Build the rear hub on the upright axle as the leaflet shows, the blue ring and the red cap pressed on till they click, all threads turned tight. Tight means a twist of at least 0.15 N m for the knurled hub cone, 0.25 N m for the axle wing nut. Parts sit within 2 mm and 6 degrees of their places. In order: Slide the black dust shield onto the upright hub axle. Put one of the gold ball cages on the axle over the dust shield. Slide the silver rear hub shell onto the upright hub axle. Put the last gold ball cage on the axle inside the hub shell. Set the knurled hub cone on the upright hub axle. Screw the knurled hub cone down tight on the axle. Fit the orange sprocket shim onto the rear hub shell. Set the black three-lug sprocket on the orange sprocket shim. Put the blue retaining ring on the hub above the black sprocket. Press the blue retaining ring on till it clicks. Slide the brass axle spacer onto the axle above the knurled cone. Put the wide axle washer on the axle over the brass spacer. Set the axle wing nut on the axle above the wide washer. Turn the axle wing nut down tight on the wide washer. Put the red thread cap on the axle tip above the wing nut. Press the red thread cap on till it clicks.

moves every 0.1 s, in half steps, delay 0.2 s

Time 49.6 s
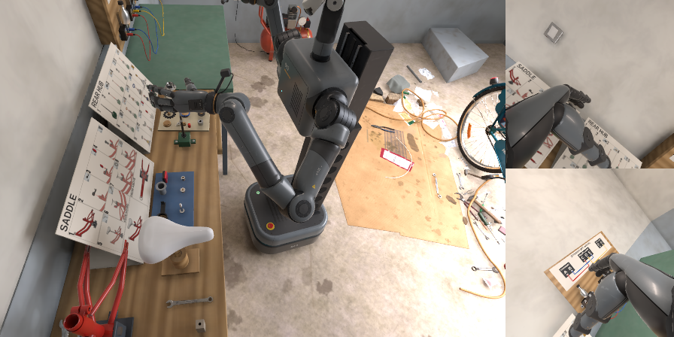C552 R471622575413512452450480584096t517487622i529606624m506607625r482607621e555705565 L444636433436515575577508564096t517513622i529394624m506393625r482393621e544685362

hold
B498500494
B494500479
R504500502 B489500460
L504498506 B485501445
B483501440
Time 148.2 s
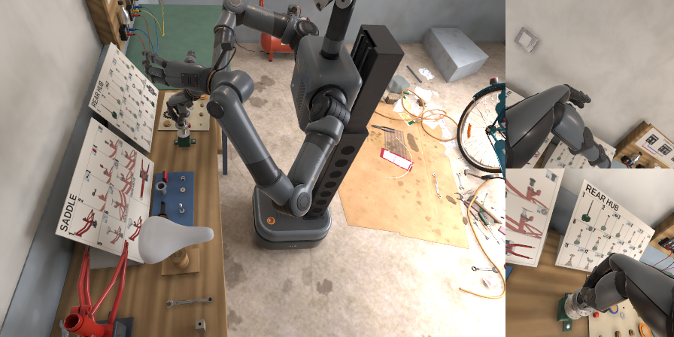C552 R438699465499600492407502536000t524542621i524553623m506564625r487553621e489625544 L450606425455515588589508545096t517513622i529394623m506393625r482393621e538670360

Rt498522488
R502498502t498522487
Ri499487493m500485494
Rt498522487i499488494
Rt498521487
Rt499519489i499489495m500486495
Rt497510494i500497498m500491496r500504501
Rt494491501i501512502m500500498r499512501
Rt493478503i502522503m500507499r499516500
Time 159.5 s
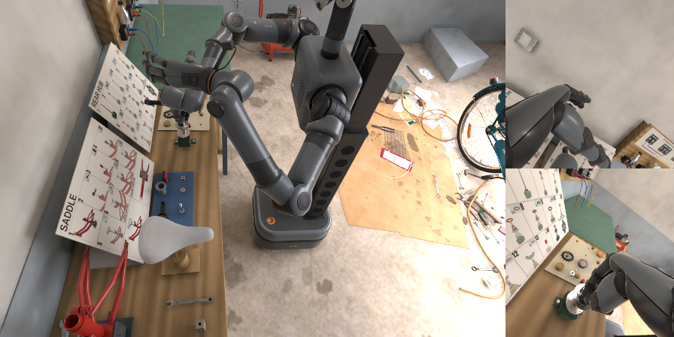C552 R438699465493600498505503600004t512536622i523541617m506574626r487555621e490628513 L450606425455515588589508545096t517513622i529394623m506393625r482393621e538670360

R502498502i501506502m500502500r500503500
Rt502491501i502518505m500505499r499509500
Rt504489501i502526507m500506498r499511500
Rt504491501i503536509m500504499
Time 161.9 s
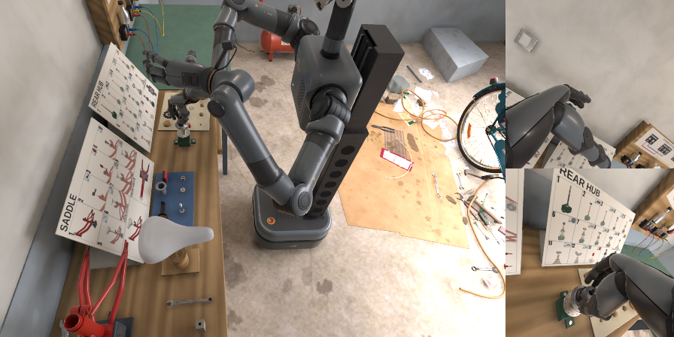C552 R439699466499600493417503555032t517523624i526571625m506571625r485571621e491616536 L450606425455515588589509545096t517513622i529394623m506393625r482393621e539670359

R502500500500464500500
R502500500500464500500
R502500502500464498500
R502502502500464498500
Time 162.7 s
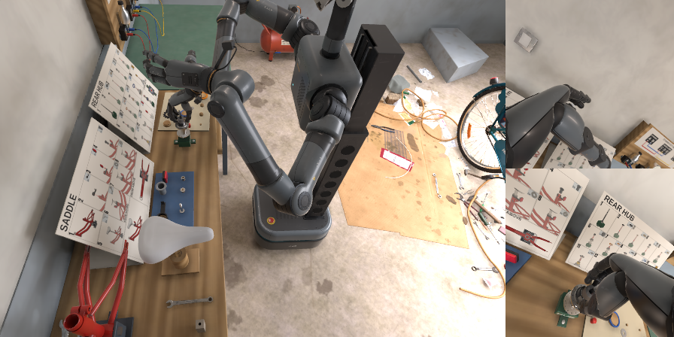C552 R440699466502600493400503504032t517523624i526571625m506571625r485571621e494615549 L450606426455515588589509545096t517513622i529394623m506393625r482393621e538670360

R502500502500464498500
R502500502498470500500
R500500502498482500500
hold
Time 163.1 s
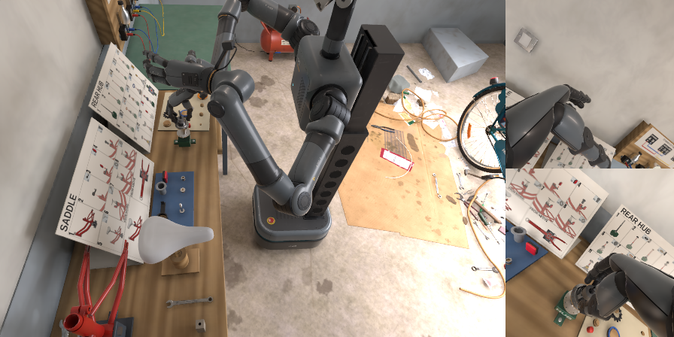C552 R441699466505600494403503477032t517523624i526571625m506571625r485571621e495615554 L450606425455515588589509545096t517513622i529394623m506393625r482393621e538670359

hold
Rt500501500i500498500m500499500r500499500 L500500500
Rt500505500i499494500m500495500r500495500
hold
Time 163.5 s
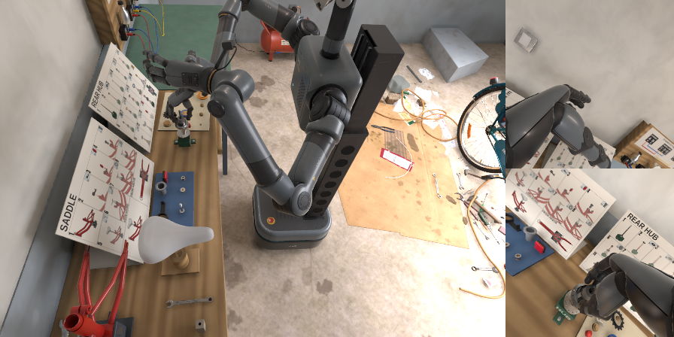C552 R441699466505600493404503472032t517523624i526571625m506571625r485571621e495616555 L450606425455515588589509545096t517513622i529394623m506393625r482393621e538670359

Rt500505500i499494500m500498500r500495500
Rt500504500i499494500m500500499r500495500
Rt500504500i500498500r500495500
Rt500504500i500499499r500495500
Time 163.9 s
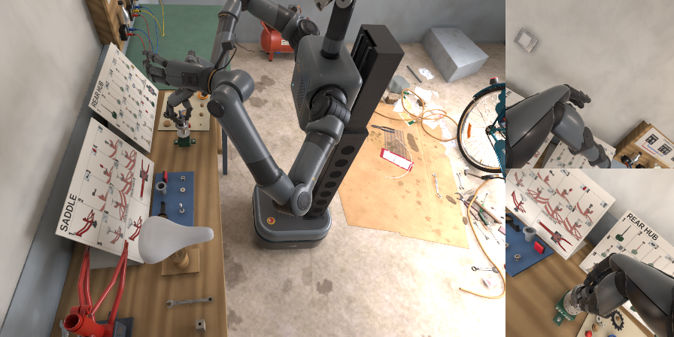C552 R440699466505600493404503472022t517528624i525565625m506569625r486566621e495616555 L450606426455515588589509545096t517513622i529394623m506393625r482393621e538670359

Rt500502500r500495500
Rt501508498i499490498m500497500r500498500
Rt502520492i499483495m500493498r500499500
Rt504531486i498477492m500490497
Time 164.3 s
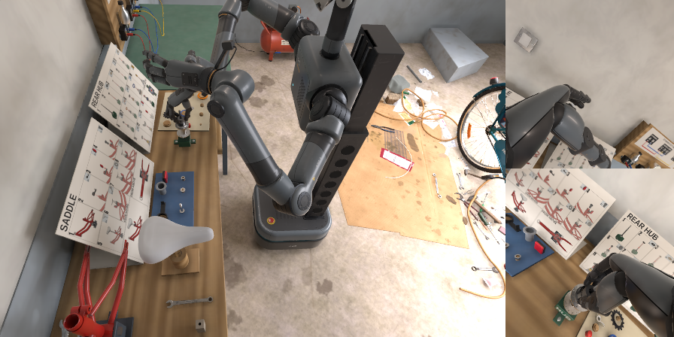C552 R441699466505600493404503472020t517531624i525565625m506570624r486560621e495616555 L450606426455515588589509545096t517513622i529394623m506393625r482393621e538670359

Rt504531486i498478491m500490496
Ri498478491m500489496r500499500
Ri498481492
Rt503528487m500488496
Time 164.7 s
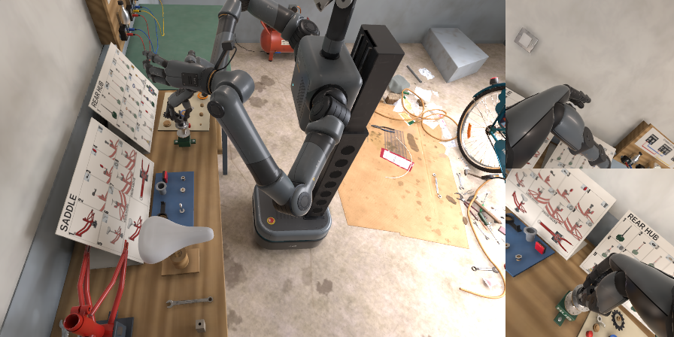C552 R441699466505600493404503472013t518535622i525560624m506569624r486559621e495616555 L450606425454515588589509545096t517513622i529394623m506393625r482393621e538670359

L500498504
R500500506500510500500
R498500506500520500500
R498500506502526500500e495494484
R498498506502530500500
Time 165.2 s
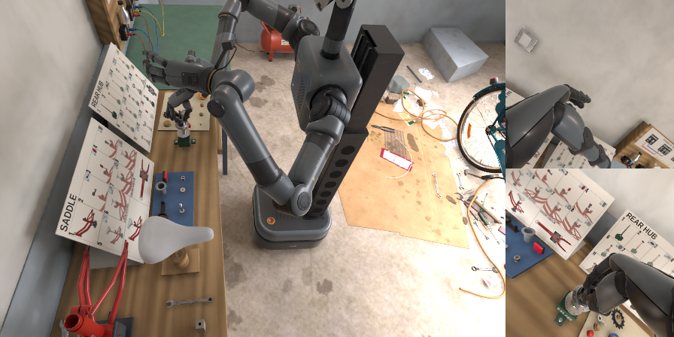C552 R441699465504600493402503478012t517535622i525559624m506569624r486559621e495616554 L450606425454515588589509545096t517513622i529394623m506393625r482393621e538670359

R498498506500530500500
R495498508500530500500
R495498508500530500500i499485494m500486495
R495498510500530500500
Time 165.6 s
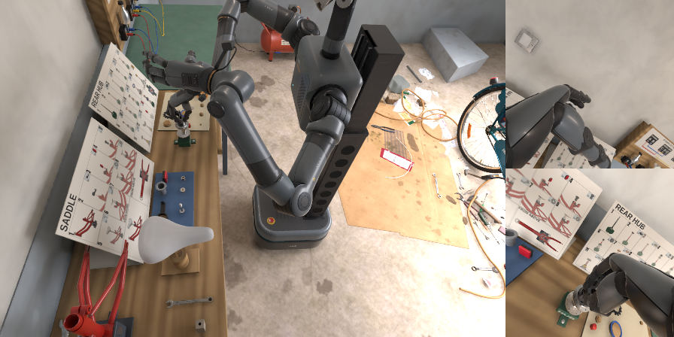C552 R441699465503600493400503499011t515535622i524557624m506570624r486559621e493615549 L450606425454515588589509545096t517513622i529394623m506393625r482393621e538670359

R495498510500532500500e496494476
R495498512502536500500t504526488i499490496m500483494r500499500
R497498514502538500500t502525489i500495498m500482494
R497498514500540500500t502525488i500499500m500481493
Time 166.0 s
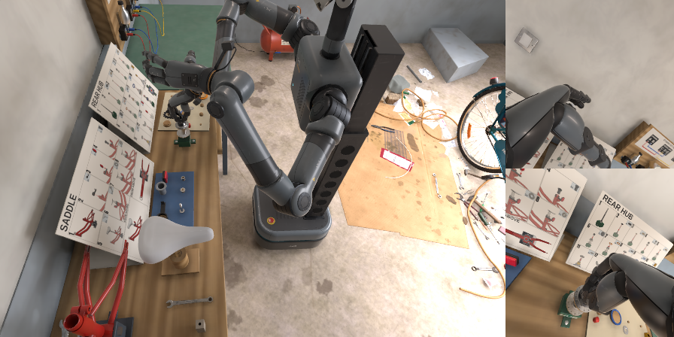C552 R440699464501600492402503521004t518539621i524548620m506571625r486558621e492615544 L450606425454515588589508545096t517513622i529394623m506393625r482393621e539670359

R497500514500534500500t502524489i499492496m500482493r500498500
R497500516502524500500t504525489m500480493r500497500
R499500516502518500500
R502498504500500500500
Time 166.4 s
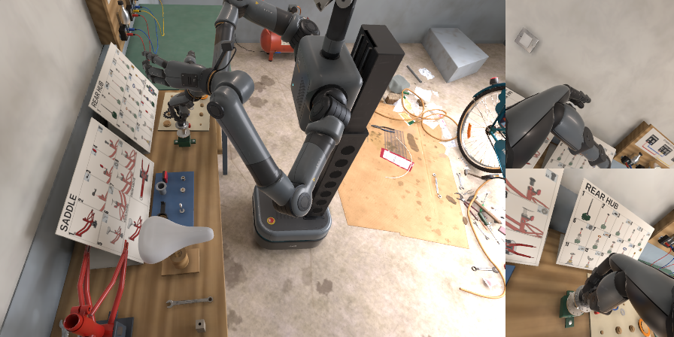C552 R440699464499600492409503541004t516538622i524546620m506571625r487557621e491616539 L450606425454515588589508545096t517513622i529394623m506393625r482393621e539670359

Rt505528487i499493496
Rt505528486i499492496m500482493r500501500
Rt503526487m500481493r500499500
R504500506 L504498500
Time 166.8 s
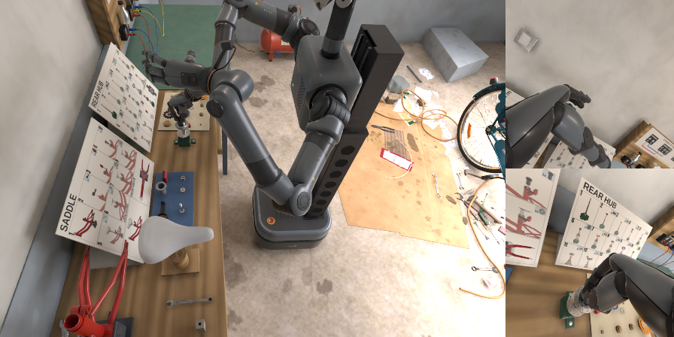C552 R440699464499600491409503540001t518540622i523545620m506570625r487556621e491616539 L450606426455515588589508545096t517513622i529394623m506393625r482393621e538670360

Rr500499500
R502500506500506500500
R502500506500514500500 L502498502
R502498506500518500500
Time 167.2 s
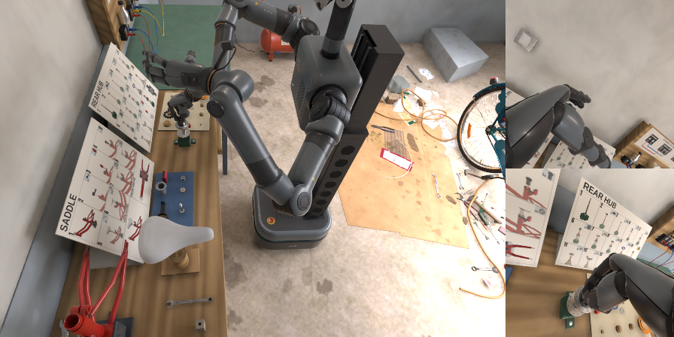C552 R440699464499600492409502542001t517540622i523545620m506570625r487557622e491616538 L450606426455515588589508545096t517513622i529394623m506393625r482393621e538670360

R502500506500520500500
R502500506500516500500
hold
hold
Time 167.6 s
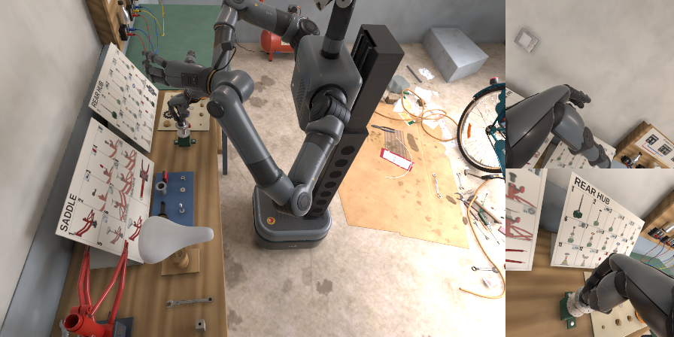C552 R439699464498600492415502552003t515539622i523545620m506570626r486558622e490617536 L450606425455515588589508545096t517513622i529394623m506393625r482393621e539670359

R502498502500500500500
hold
hold
hold
R502500500500500500500
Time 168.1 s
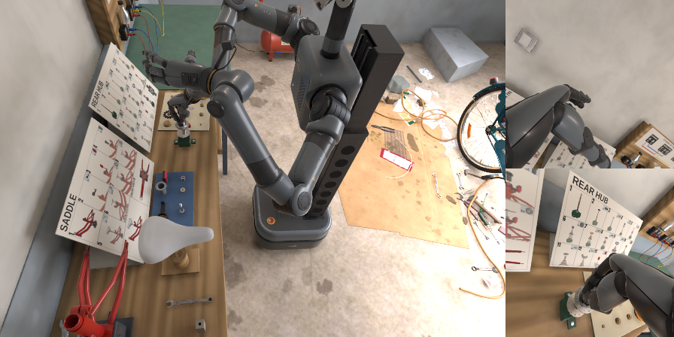C552 R439699464497600492415502552003t515539622i523545620m506570626r486558622e490617535 L450606425455515588589508545096t517513622i529394623m506393625r482393621e539670359

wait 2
Rt505526487i500494497
R500500500500500500500m500480492r500497499
hold
Rt505525487i500495497
L500500502
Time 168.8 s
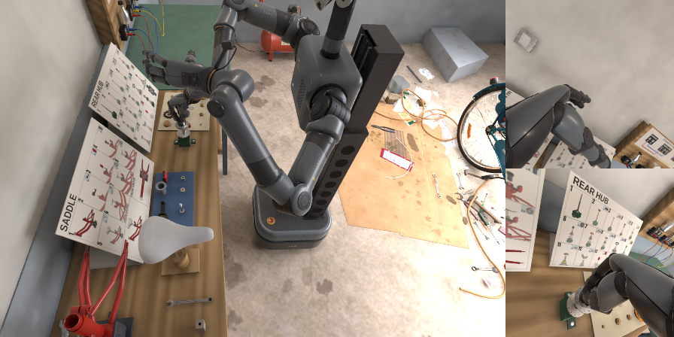C552 R439699464497600493414501551003t515539622i523546620m506570626r486558622e490617535 L450605425455515588589509545096t517513622i529394623m506393625r482393621e538670360

hold
Rt501511495i500500499m500490497r500499500
Rt498496500i500504501m500500501r500500501
Rt498495500i500505501m500501500r500501500
Rt498495499i501506501m500502499r500502500
Rt499496500m500502499r500503500
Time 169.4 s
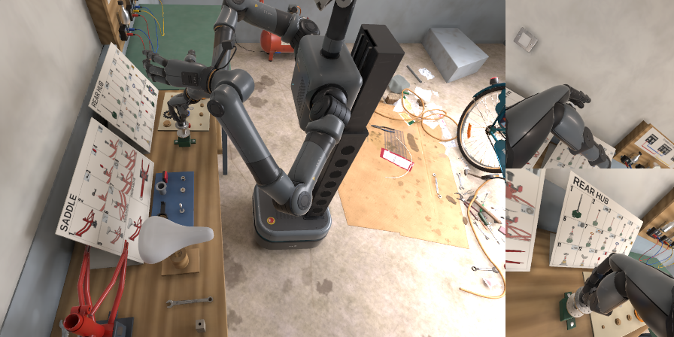C552 R439699464497600493414501551008t515535622i524549620m506571626r486558622e490617535 L450605426455515588589509545096t517513622i529394623m506393625r482393621e538670360

Rm500502499r500504500
Rt501490501i501515503m500507499r499514499
Rt502490501i502521504r499515499
Rt502491501i501516503m500503499
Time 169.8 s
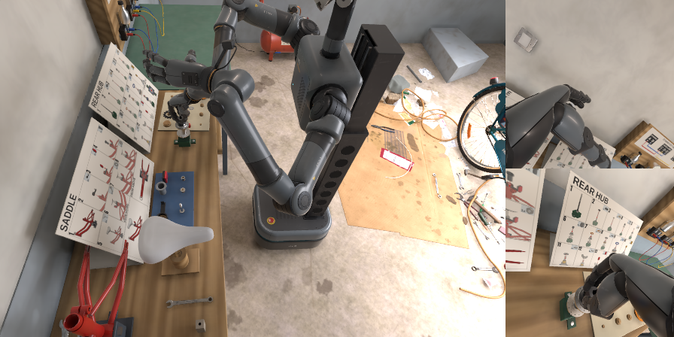C552 R439699463497600492414502551019t514530622i524555621m506575625r486564622e490617535 L450605426455515588589509545096t517513622i529394623m506393625r482393621e538670360

Rm500498500r500502500
R502500502498494498500t501499501m500496500r500498500
R506500506498482498500m500495501
R505500508500470498500m500495500
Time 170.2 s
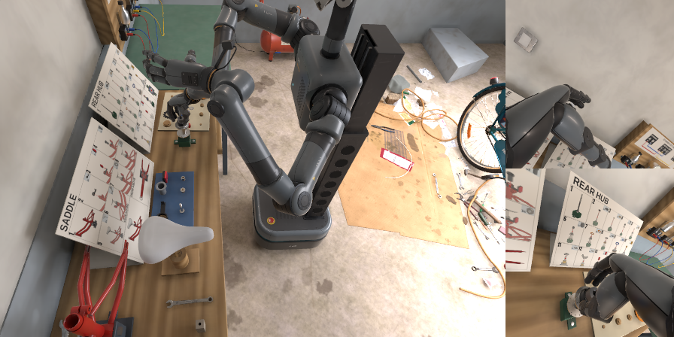C552 R439699463498600492413502550036t516521623i526571624m506577625r485573621e490617536 L450606426455515588589509545096t517513622i529394623m506393625r482393621e539670359

R506500504500464500500t501501500m500496500
R506498502500462500500
R506500500500462500500
R506500500500462498500m500498499e510492531
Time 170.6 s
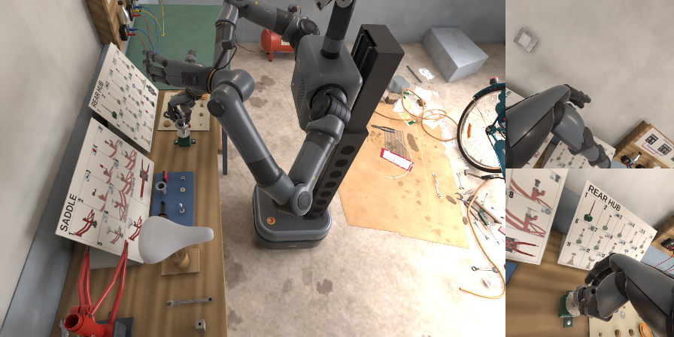C552 R440699465500600492404503527033t517522623i526571624m506573625r485572621e491617543 L450606426455515588589509545096t517513622i529394623m506393625r482393621e538670360

R506500502500462498500m500497499
R504500502498462500500
R506500500498464500500
R506500502500464500500m500496499
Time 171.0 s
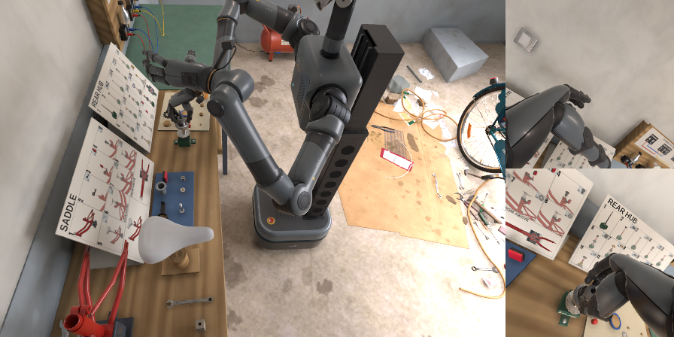C552 R441699465503600492400503499033t517522623i526571624m506573625r485572621e493616550 L450606426455515588589509545096t517513622i529394623m506393625r482393621e538670360

R506500502500462498500
R506500500500470498500m500495499
hold
Rm500494499
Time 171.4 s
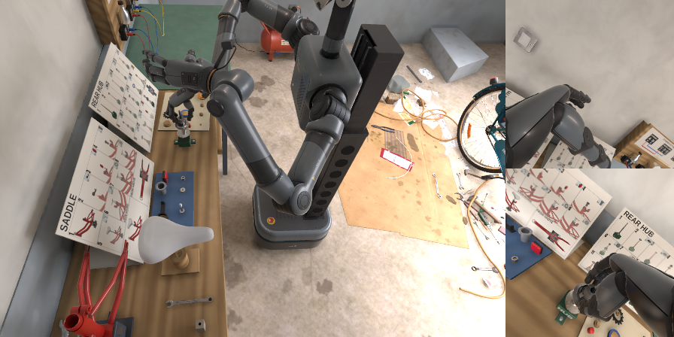C552 R442699466505600494404503474033t517522623i526571624m506573625r485572621e495617555 L450606426455515588589509545096t517513622i529394623m506393625r482393621e538670360

R504500498498500500500
R504500498m500493499
hold
Rt500504500i500496500m500498499r500495500
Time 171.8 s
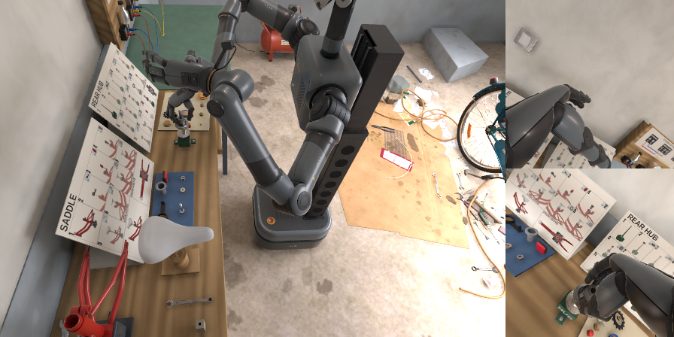C552 R442698466505600493404502472033t517522623i526571624m506573625r485572621e495617556 L450606426455515588589509545096t517513622i529394623m506393625r482393621e538670360

Rm500499499
Rr500495500
Rt500503500i500496500r500495500
Rt500503500m500499499r500495500
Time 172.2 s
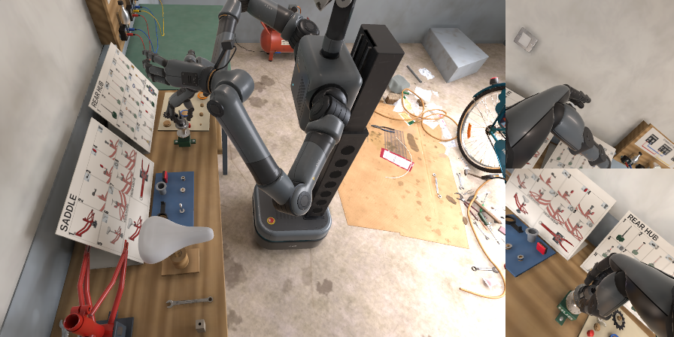C552 R442698465505600493404502472028t517526623i525568624m506574625r486567621e495617556 L450606426455515588589509545096t517513622i529394623m506393625r482393621e538670359

Ri500496500r500495500
Rt500503500i500496500r500495500
Rt500503500i500496500m500499500r500495500
Ri500496500m500500501r500495500
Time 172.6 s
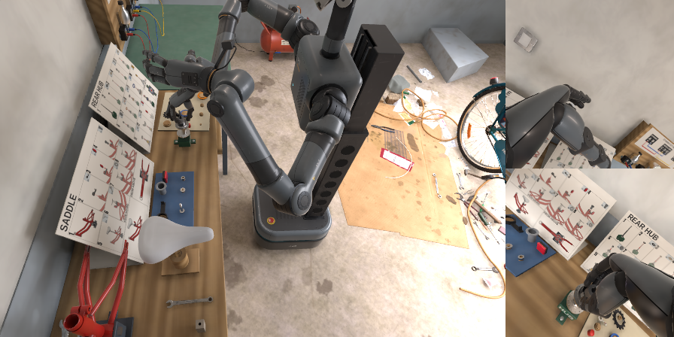C552 R442699465505600493404503472024t517529623i525564624m506575624r486561621e495617556 L450606426455515588589509545096t517513622i529394623m506393625r482393621e538670359

Rt500503500i500495500m500500501r500495500
Ri500499500m500499500r500495500
Rt500503500m500499499r500495500
Rt500503500
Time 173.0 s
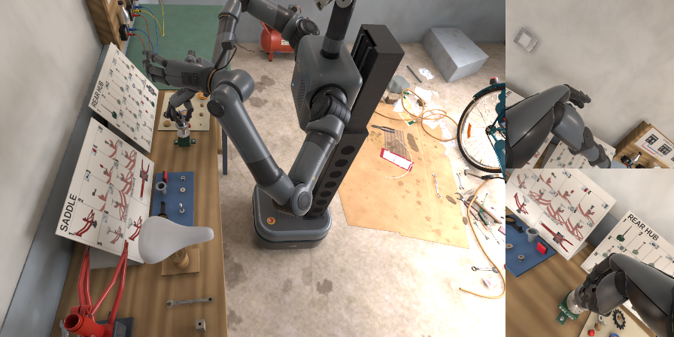C552 R442698465505600493404503472020t517532623i525561625m506576625r487555621e495617556 L450606426455515588589509545096t517513622i529394623m506393625r482393621e538670359

Rt500503500
Rt500503501
Rt500503501
Rt500504500
